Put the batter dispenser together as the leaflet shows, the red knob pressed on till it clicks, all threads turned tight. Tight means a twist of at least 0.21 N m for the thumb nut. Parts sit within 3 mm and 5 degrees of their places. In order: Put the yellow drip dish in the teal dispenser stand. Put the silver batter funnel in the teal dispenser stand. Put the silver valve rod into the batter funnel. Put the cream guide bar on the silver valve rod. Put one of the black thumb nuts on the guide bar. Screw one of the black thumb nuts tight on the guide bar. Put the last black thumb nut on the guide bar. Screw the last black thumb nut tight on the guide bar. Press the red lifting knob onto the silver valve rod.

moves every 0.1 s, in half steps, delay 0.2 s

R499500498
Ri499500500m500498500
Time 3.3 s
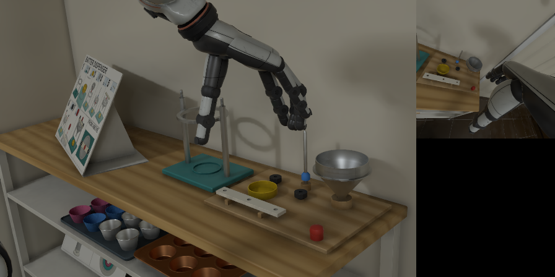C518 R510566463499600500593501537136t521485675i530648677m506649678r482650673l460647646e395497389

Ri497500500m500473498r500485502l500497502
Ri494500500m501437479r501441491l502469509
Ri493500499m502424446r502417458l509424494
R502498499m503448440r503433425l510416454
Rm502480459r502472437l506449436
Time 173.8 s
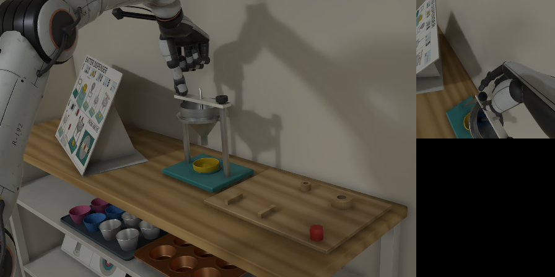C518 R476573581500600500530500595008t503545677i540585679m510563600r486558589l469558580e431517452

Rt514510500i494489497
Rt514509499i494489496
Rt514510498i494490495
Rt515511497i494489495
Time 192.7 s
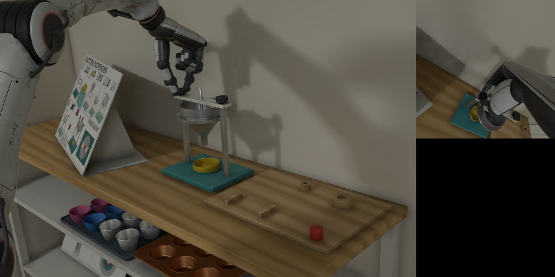C518 R476574581500600501576500565009t516544676i522586678m509564589r485561579l469559572e425518456

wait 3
R498496497t513522494i502482494
Rt504507498i500494498
R498494497t500499500i500501500
R498492497t500499500i500501500
R498484497t501498500i500501500
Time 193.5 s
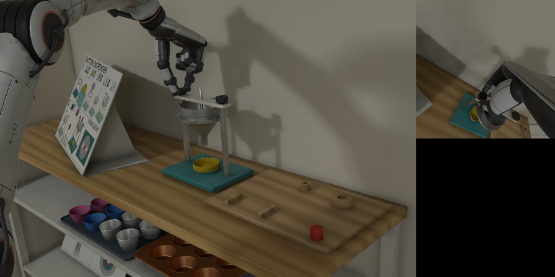C518 R476574581500600501576500565010t517544676i523588678m509564589r485561579l469559572e425518456

R499476496t501498500i500501500
R499464496t501495500i499505500m500499502r500499502l500499502
R499454496t502492500i499509500m500500503r500500505
R498458497t503493500i499508500m500498510r500498505l500499506
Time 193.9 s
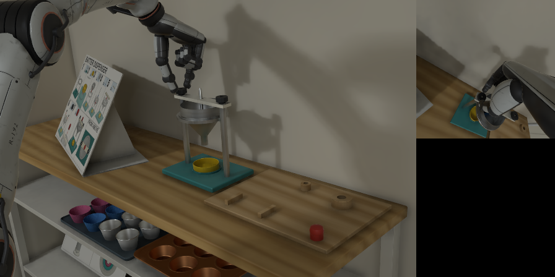C518 R476570581500600501577500564014t518541676i523590678m509564589r485561580l469559572e425518456

R498472497m500500508r500497509l502496506
R498486497m500499505r500498507l501498507
R499494496t501500500m500500503r500501505l501499506
Rm500500503r500500503
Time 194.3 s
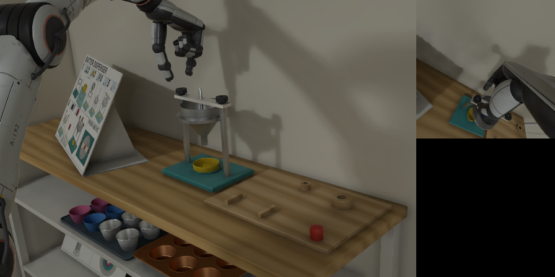C518 R476563581500600501577500564026t520534676i522599678m509562598r486558588l469556579e426520457

Rm500500503
R501498494m500500503r500499502l501500501
R508498484m500500503
R516498469m499500503
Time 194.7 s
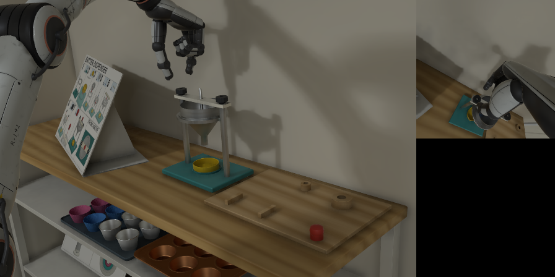C518 R476563581500600501577500564025t521534676i522599678m509562602r486558593l469556584e426519457

R529500444
R542500424
R549500410i499500500m500500501
R552502405
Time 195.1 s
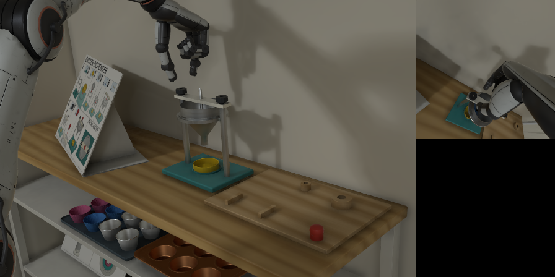C518 R481563572500600501577500564025t521534676i522599678m508561605r486558594l470555584e426512447

R551502406
R552502408
R552502408
R552502405
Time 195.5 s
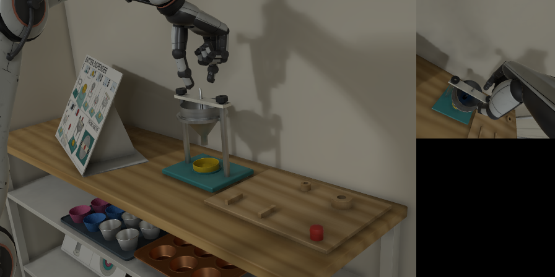C518 R492564553499600501576500564025t521534676i521600678m509561605r486558594l470555584e425503431

R552502405497498500500
R552506408
R550518412
R547530414
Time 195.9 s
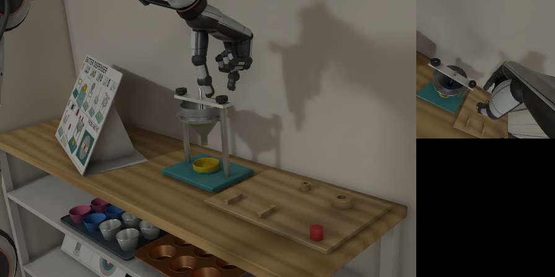C518 R503565535499600501576500565025t521534676i521600678m509561605r486558594l470555584e424500422

R545542418
R543550420
R543556420499500498500
R545556421
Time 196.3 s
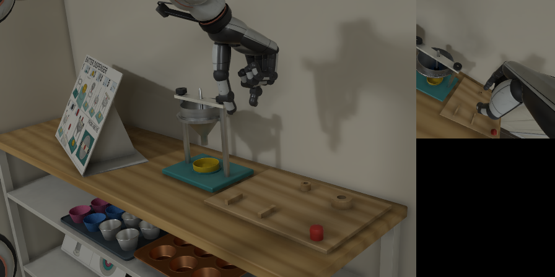C518 R513571517499600501576500565025t521534676i521600678m509561605r486558594l470555584e423498414

R543558420
R542556421
R543556420
R545556421
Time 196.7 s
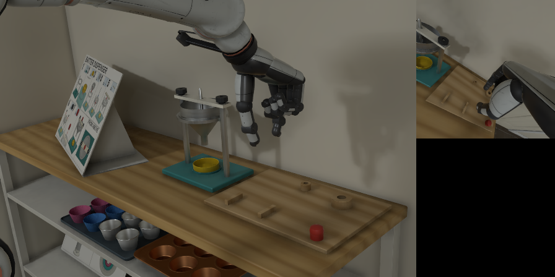C518 R524586499499600501575500566025t521534676i521600678m509561605r486558594l470555584e424497410

R545558421500498500500
R543556422
R542554424499500498500
R538552429
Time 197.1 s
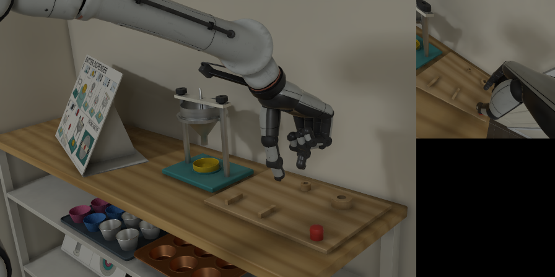C518 R534598482499600501575500567025t521534676i521600678m509561605r486558594l470555584e429498409

R528542445
R519532462
R511518479
R503510490
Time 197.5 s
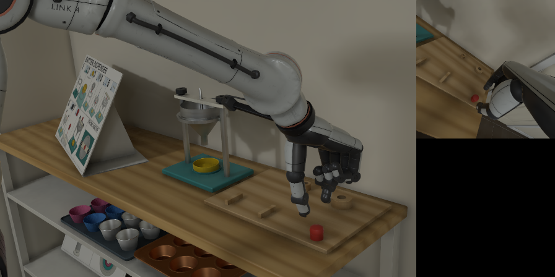C518 R541609469499600501575500566025t521534676i521600678m509561605r486558594l470555584e434500408

R499502496
hold
hold
R499498498
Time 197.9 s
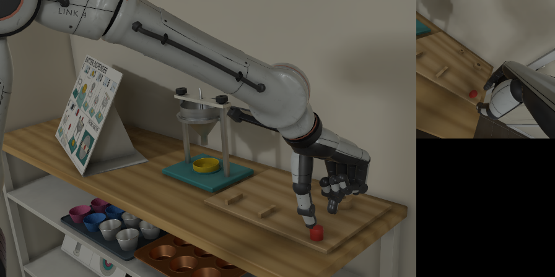C518 R543611467500600500575500566025t521534676i521600678m509561605r486558594l470555584e435500408

hold
hold
R500500500
hold
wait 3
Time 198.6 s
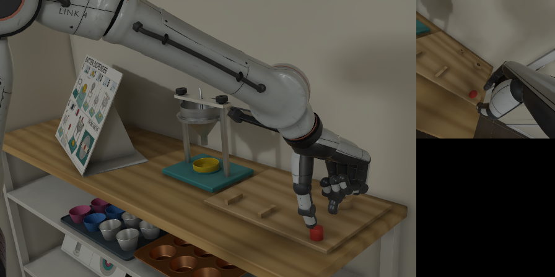C518 R543611467500600500575500566025t521534676i521600678m509561605r486558594l470555584e435500409

R497498500
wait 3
R497504505
R496512514
R492524522
